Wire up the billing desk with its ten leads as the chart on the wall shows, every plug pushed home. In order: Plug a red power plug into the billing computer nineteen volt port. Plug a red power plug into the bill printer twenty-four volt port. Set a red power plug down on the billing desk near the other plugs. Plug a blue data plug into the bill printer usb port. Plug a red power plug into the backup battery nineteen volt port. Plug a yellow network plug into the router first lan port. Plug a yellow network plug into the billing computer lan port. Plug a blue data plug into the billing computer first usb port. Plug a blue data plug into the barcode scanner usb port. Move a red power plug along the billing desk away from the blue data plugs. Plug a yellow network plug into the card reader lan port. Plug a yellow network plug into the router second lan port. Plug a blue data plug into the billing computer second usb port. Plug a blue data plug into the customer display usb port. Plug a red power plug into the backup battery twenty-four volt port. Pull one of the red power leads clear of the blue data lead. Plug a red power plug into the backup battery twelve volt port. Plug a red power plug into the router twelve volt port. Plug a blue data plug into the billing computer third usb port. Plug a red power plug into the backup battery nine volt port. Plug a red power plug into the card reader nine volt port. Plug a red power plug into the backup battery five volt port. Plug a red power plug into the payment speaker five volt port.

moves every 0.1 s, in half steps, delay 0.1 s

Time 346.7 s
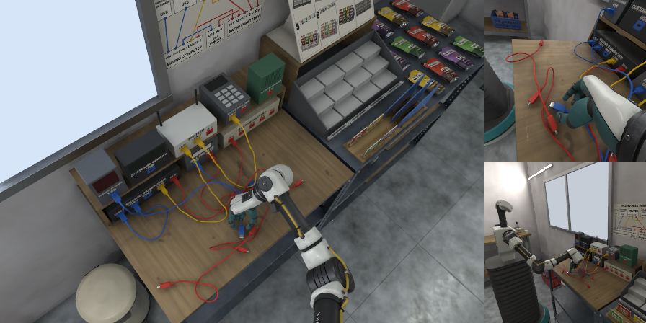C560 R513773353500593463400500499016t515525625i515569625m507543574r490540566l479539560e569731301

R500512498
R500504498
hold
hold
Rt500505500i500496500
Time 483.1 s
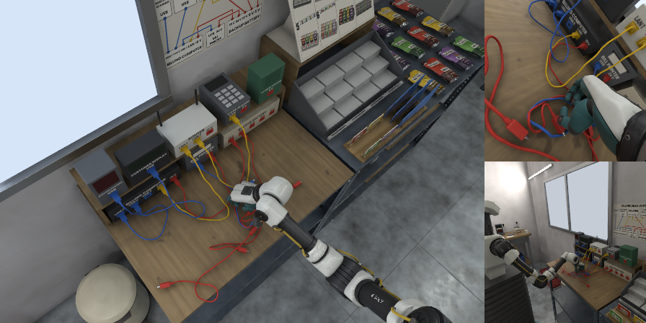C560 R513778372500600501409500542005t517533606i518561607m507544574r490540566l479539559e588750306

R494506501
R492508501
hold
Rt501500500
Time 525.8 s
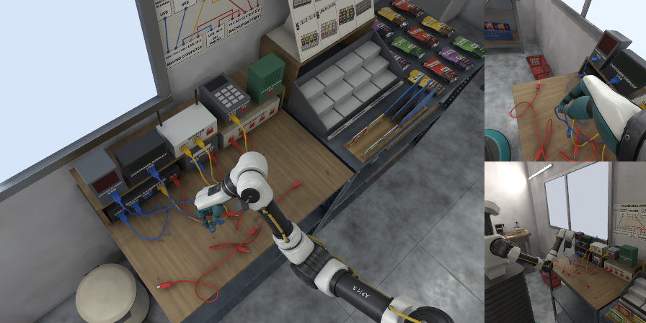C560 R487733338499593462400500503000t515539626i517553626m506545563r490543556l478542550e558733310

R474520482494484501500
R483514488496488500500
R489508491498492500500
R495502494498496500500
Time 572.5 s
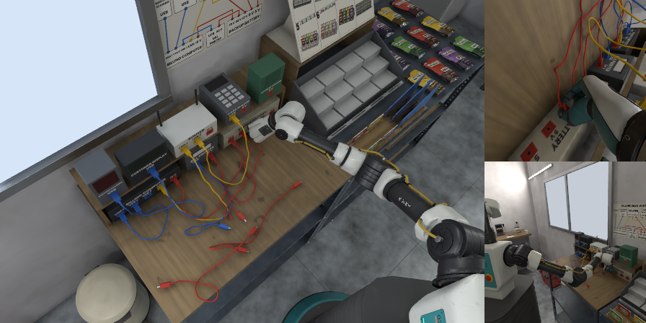C560 R527770448479568570429539441009t515530624i515563626m506545563r490543556l478542551e612725377

Rt500496501i499504500m500499504r500498504l501497506
R504490496500498498500m500499507r500498506l500498503
R509474491499496494500t500501500i500499500m500500505r500499505l500500502
R515454484499492490500m500500505l500500502
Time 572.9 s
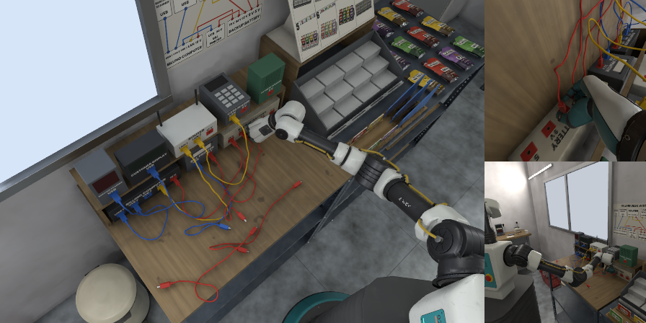C560 R528769448479569570430540440015t515526625i515568626m507543571r490540563l478540556e613724378

R524436474500490482500
R530424463500486476500i500499500m500500502r500500501
R534426456497486474500r500500501l501500501
R536436456495488474500
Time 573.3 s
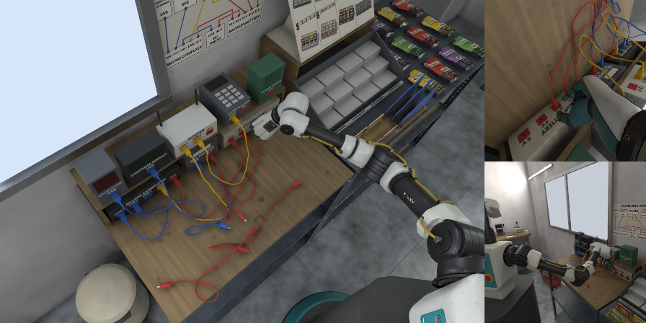C560 R533756441483571568442549435013t515527624i515567625m507543574r490540566l478540558e618717382

R532448461496492476500
R527456465494496478500l500499501
R521466472492498483500
R516474480495500486500
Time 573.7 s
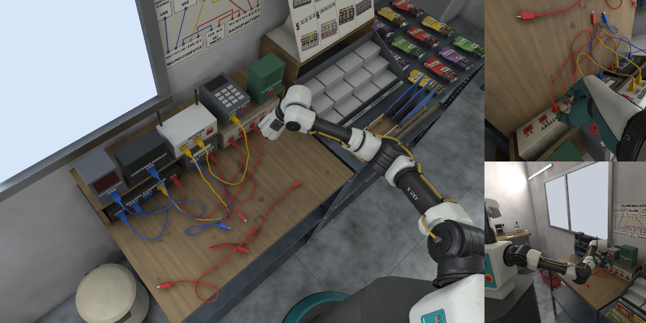C560 R539747435492576565453554430013t515527624i515567625m507543574r490540566l479539559e619713385

R509484487
hold
hold
hold
B502502499
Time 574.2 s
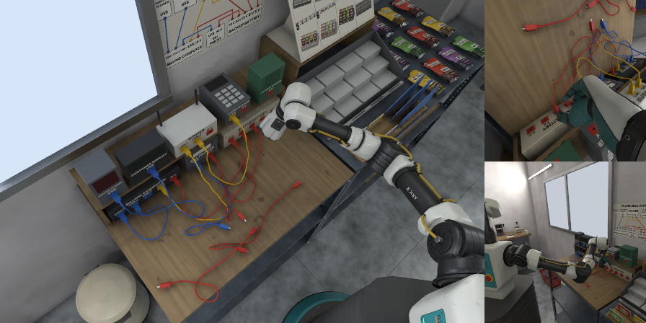C560 R540746433494577564455555430013t515527624i515567625m507543574r490540566l479539559e618713385

B508507495
B517514490
B525520485
B532526481
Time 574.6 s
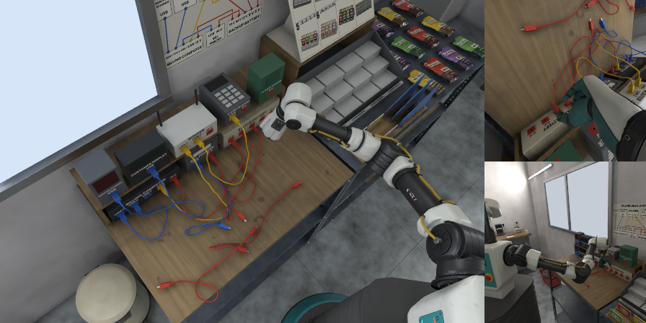C560 R539746432495577564453555431013t515527624i515567625m507543574r490540566l479539559e615713380

B539532478
B544536475
B547538473
B550540470
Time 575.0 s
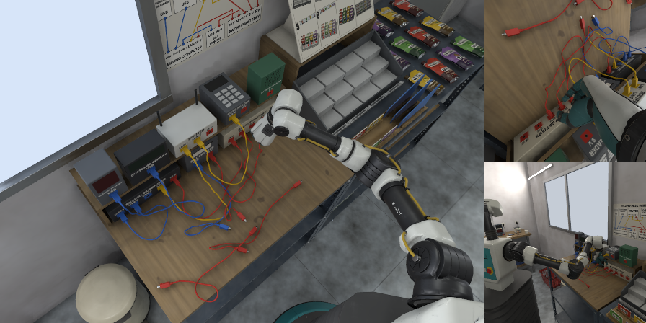C560 R532746427499577564449555434013t515527624i515567625m507543574r490540566l479539559e607713372

B551540470
B549539472
B547537473
B543534475
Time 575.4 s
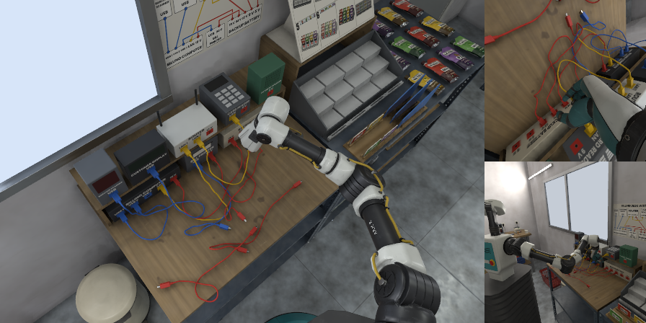C560 R523746421505577564444555438013t515527624i515567625m507543574r490540566l479539559e593713360

B537530478
B530525482
B523519486
B514512491
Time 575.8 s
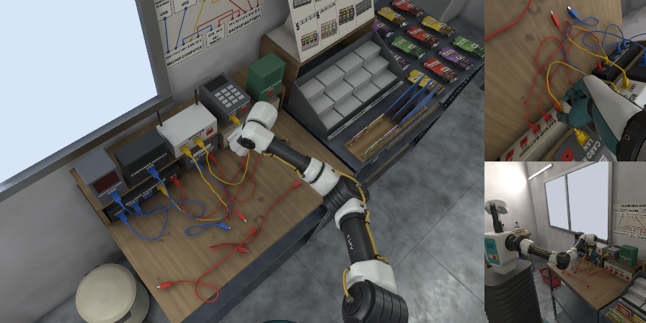C560 R516746417509577564440555442013t515527624i515567625m507543574r490540566l479539559e582713351

B507506496
R506496497
hold
hold
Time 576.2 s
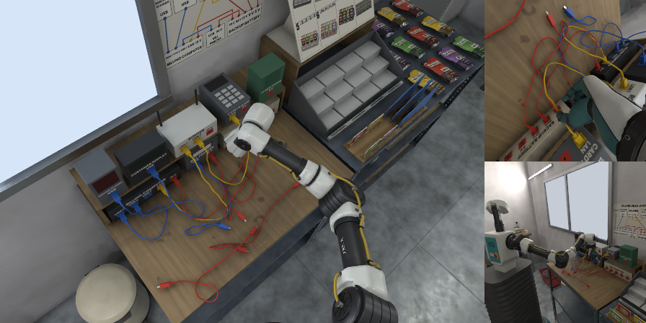C560 R514746416510577563439555443013t515527624i515567625m507543574r490540566l479539559e579712349

hold
hold
hold
hold
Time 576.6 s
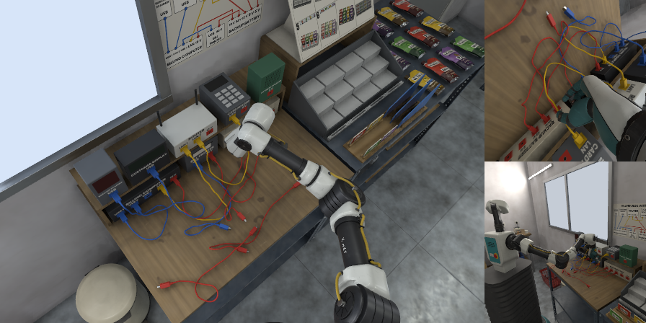C560 R514746416510577563439555443013t515527624i515567625m507543574r490540566l479539559e579713349

hold
R498484478498502500500
R494472456494504501500
R492466437486508499500
